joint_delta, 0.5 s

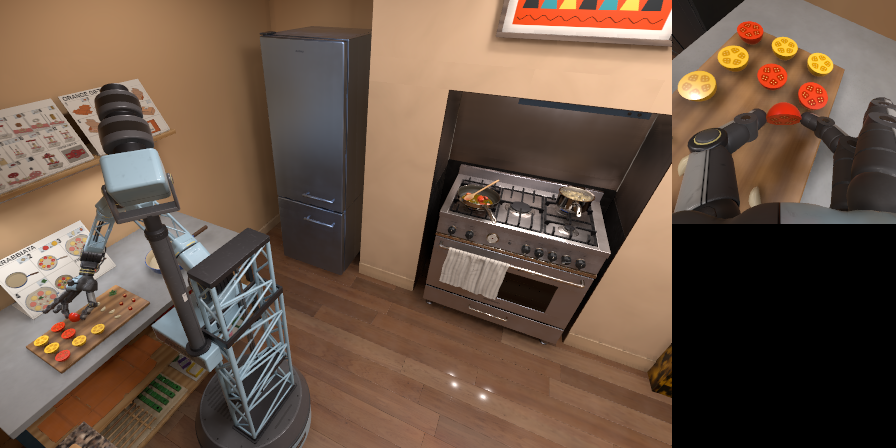R joints 2 50 17 98 44 54 -52, 666 312 60, -28 69 -66, 89 45 9, 45, tips 0 -36 176, 30 114 166, 0 33 178, -30 114 166. Torso joints 489. Base. Camera -881 619 1288, 41 -71 -57, -87 -50 0

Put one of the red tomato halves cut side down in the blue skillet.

R530537499457485553483485t500503500i500502498m500495499r500502498 B500500500
